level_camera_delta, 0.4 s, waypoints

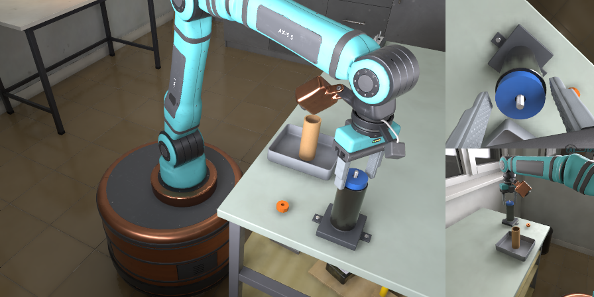R 259 531 579, 0 100 0, -91 0 -40, 64. Camera 686, 0 62 78, 100 1 0

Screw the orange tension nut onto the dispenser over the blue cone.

R492462504500501500497
